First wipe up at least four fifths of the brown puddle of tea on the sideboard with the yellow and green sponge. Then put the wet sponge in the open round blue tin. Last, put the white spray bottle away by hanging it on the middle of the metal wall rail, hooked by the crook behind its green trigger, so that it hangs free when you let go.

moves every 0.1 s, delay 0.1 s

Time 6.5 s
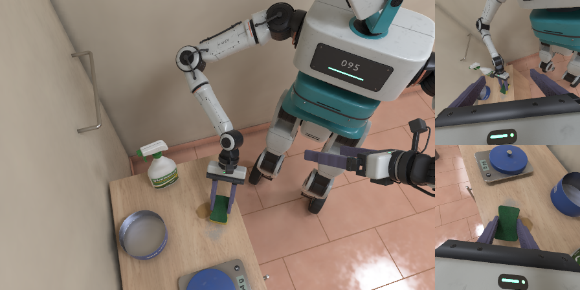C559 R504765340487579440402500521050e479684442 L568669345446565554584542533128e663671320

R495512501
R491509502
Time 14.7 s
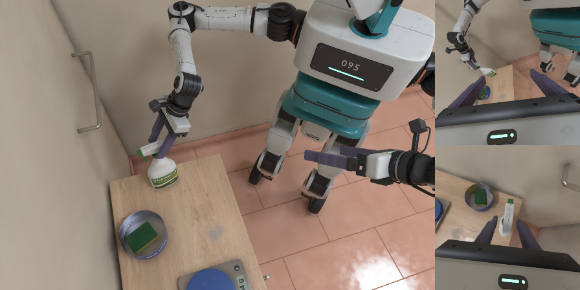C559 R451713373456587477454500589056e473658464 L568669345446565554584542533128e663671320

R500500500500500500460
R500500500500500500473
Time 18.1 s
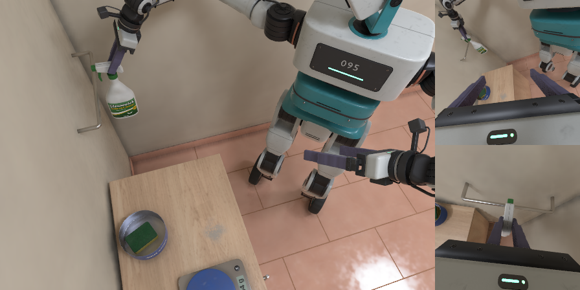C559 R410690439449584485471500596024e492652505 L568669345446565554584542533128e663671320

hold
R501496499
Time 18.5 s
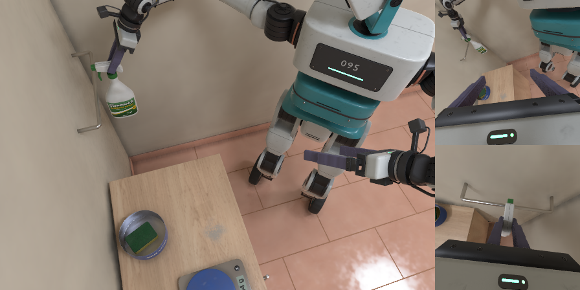C559 R410690439449585485472500596024e492652505 L568669345446565554584542533128e663671320

R489499496
R484500495500500503500
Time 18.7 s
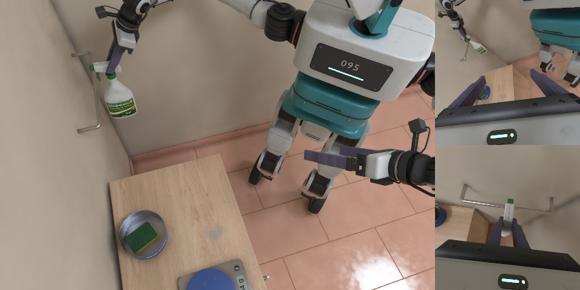C559 R408690439449585485472500596024e491652504 L568669346446565554584542533128e663671320

R482501494499500504500
R486506496499500504500
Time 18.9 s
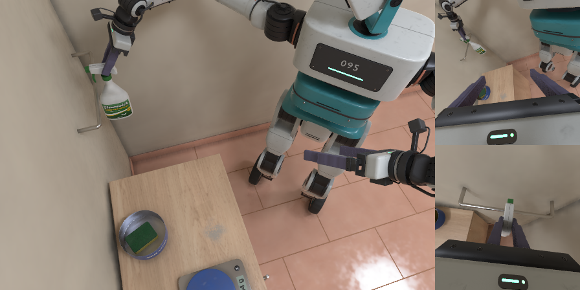C559 R404691438447583485472500596024e489652502 L568669345446565554584542533128e663671320

R491510497499500503500
R496512499500500503500
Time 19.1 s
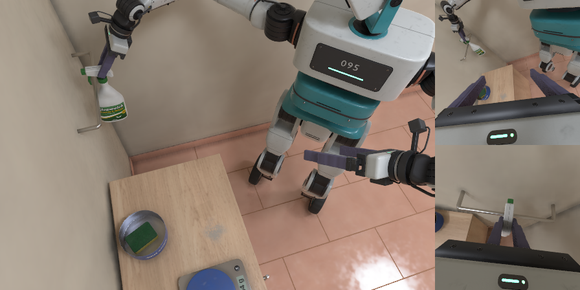C559 R401694437445582484472500596024e489652501 L568669345446565554584542533128e663671320

R499511500499500503500
R501511500499500503500
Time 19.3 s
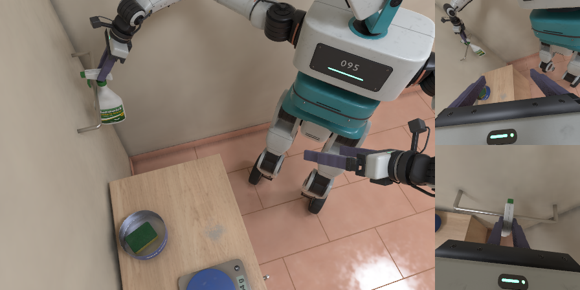C559 R400696436444581484472500596024e489652502 L568669345446565554584542533128e663671320

R501510500499500503500
R500509499500500503500
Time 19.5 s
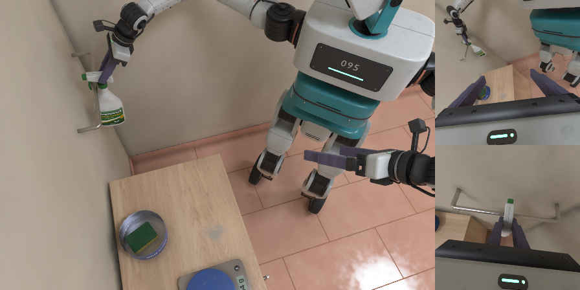C559 R400699436442580483472500596024e490651503 L568669345446565554584542533128e663671320

R499509500500500503500
R499507500
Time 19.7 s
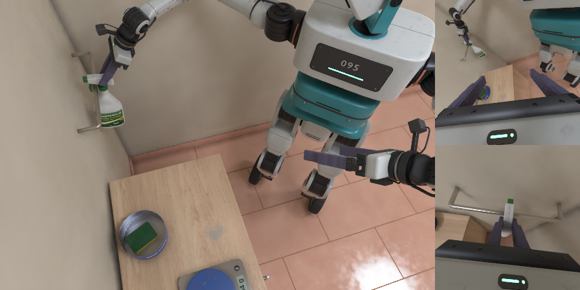C559 R399703436440578483472499596024e490651503 L568669345446565554584542533128e663671320

R500505500499500502500
hold
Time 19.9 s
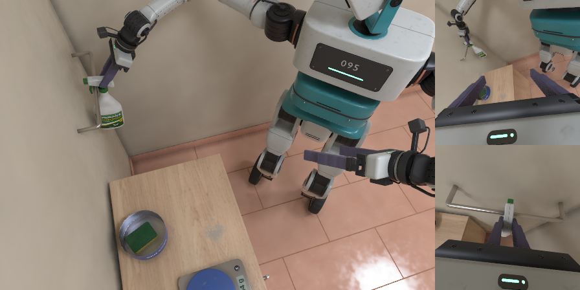C559 R399705436440578483472499596024e490651503 L568669345446565554584542533128e663671320

R501499500
hold
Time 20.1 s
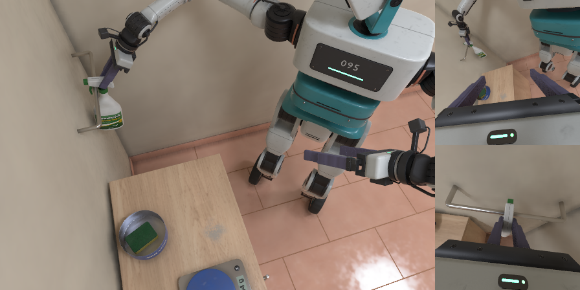C559 R399705436439577482472500596024e491651504 L568669345446565554584542533128e663671320

hold
R501500500500500500534
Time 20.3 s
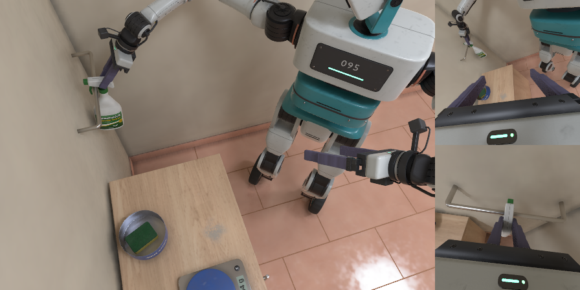C559 R399705436439577482472500596024e491651504 L568669345446565554584542533128e663671320

hold
hold
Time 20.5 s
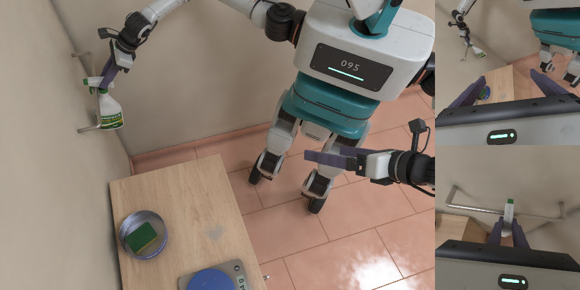C559 R399705436439577482472500596024e491651504 L568669346446565554584542533128e663671320

hold
R500501501
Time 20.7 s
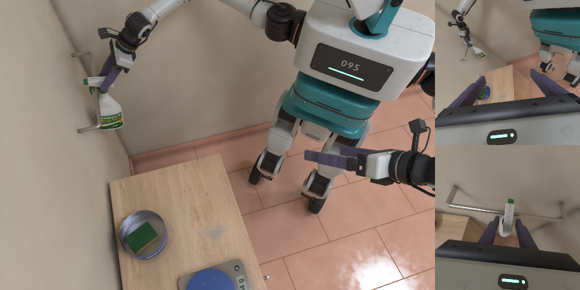C559 R399705436439577482472500596056e491651504 L568669345446565554584542533128e663671320

hold
R500500501500500500504
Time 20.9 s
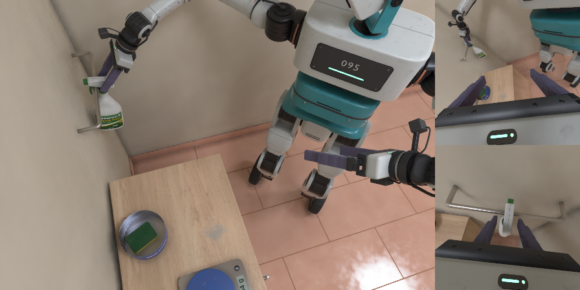C559 R399705436439577482472500596058e491651504 L568669345446565554584542533128e663671320

R502494501
R505486501500500500509
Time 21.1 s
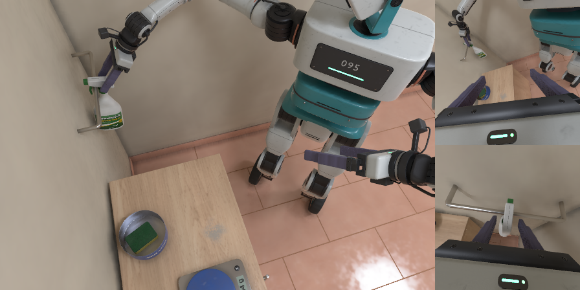C559 R399705436439577482472500596062e491651504 L568669345446565554584542533128e663671320

R509476502e503503504
R513469501500500500514e504505505
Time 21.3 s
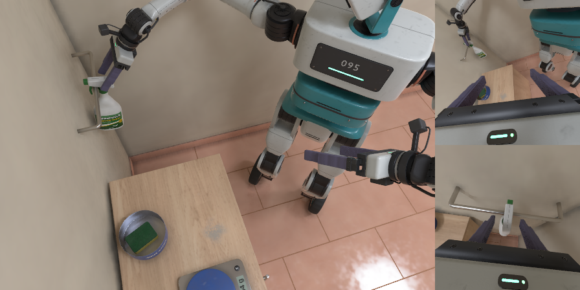C559 R400702436439577482472500596071e491651504 L568669345446565554584542533128e663671320

R522469496e505501505
R531473490500500500511e503500503
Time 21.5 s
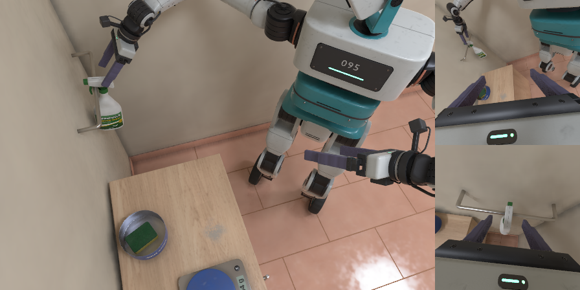C559 R404694436439577482472500596085e492652506 L568669346446565554584542533128e663671320

R537479484
R538484481500500499510
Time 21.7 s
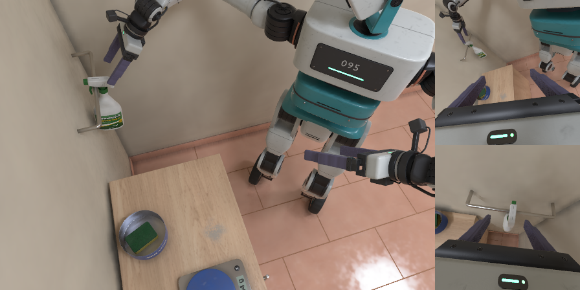C559 R411688434438577482472500596096e493652507 L568669345446565554584542533128e663671320

R537487482
R533489483500500500504
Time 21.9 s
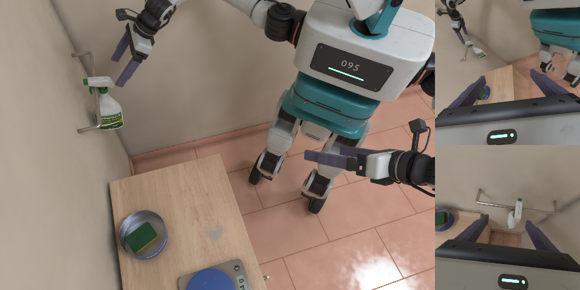C559 R418685430439577482472500596106e493652507 L568669346446565554584542533128e663671320

R524492487
R516496491
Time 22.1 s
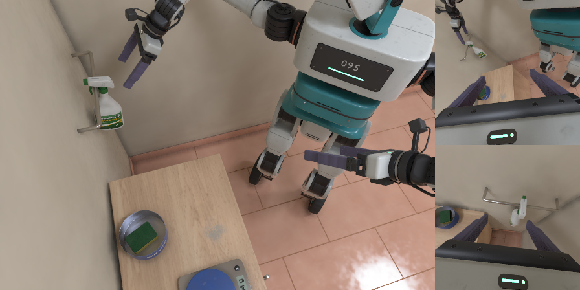C559 R425683427438577482472500596110e493652506 L568669345446565554584542533128e663671320

R508498495
hold
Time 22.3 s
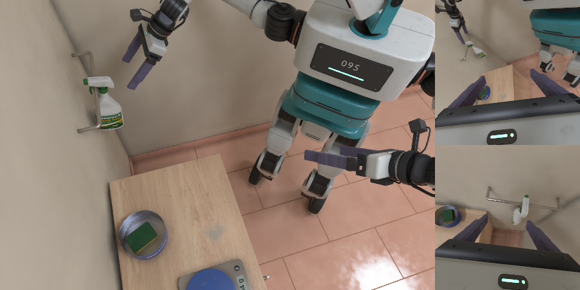C559 R429681425438577482472500596110e492652506 L568669345446565554584542533128e663671320

hold
hold
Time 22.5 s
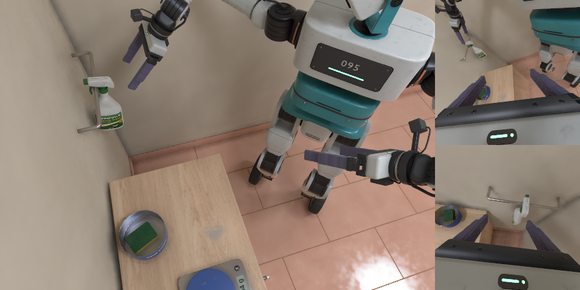C559 R430681424438577482472500596110e492652505 L568669345446565554584542533128e663671320

hold
hold
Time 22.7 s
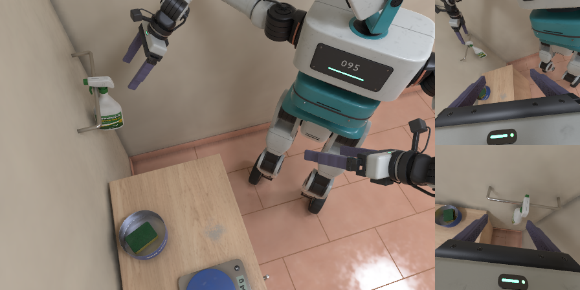C559 R430681424439577482472500596110e492652505 L568669345446565554584542533128e663671320

hold
hold
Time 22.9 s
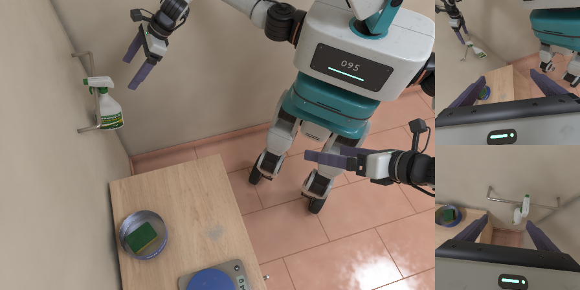C559 R430681424439577482472500596110e492652505 L568669345446565554584542533128e663671320

hold
hold
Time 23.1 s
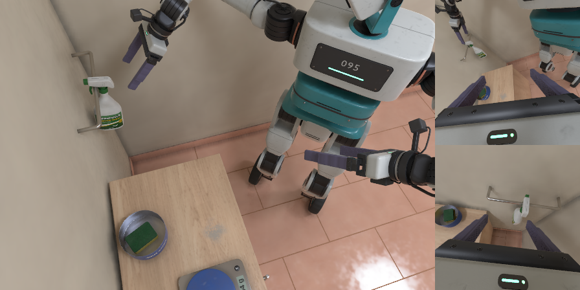C559 R430681424439577482472500596110e492652505 L568669345446565554584542533128e663671320

hold
hold
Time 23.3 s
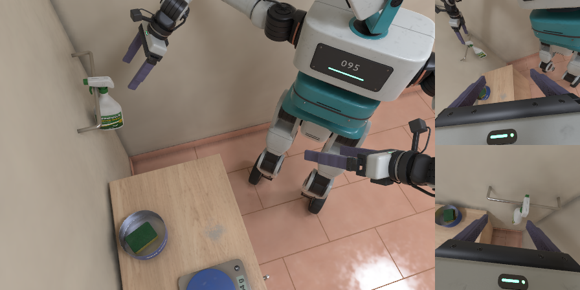C559 R430681424439577482472500596110e492652505 L568669345446565554584542533128e663671320

hold
hold
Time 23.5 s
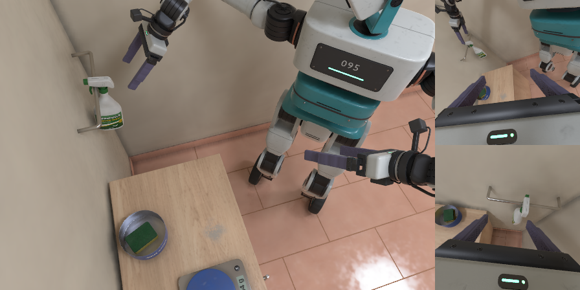C559 R430681424439577482472500596110e492652505 L568669345446565554584542533128e663671320

hold
hold
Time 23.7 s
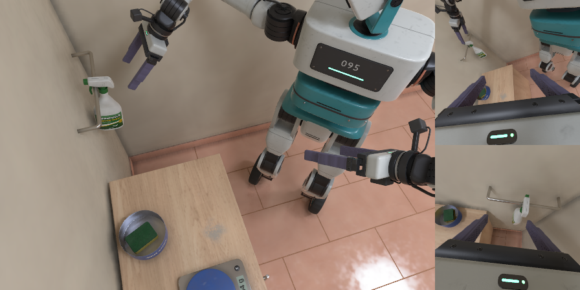C559 R430681424439577482472500596110e492652505 L568669345446565554584542533128e663671320

done
